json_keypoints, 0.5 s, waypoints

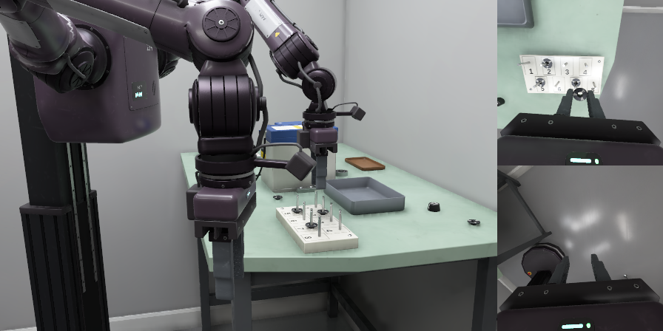R 454 -505 144, 0 1 -100, 0 -100 -1, 42. L 529 -14 136, 0 1 -100, 32 -95 -1, 27. Base. Camera 588 -1007 403, -20 95 -23, 98 20 -2
{"right": {"points": [454.6, -505.5, 263.9, 454.2, -474.0, 144.1, 454.4, -535.5, 143.7]}, "left": {"points": [529.8, -14.4, 255.6, 537.0, -35.9, 135.5, 521.9, 8.3, 135.7]}, "base": [0.0, 0.0, 0.000]}

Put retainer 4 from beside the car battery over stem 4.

{"right": {"points": [454.5, -505.4, 264.0, 454.1, -473.9, 144.2, 454.3, -535.4, 143.8]}, "left": {"points": [576.2, -8.0, 216.6, 583.8, -24.8, 96.6, 568.9, 8.9, 96.6]}, "base": [-0.1, 0.1, 0.000]}
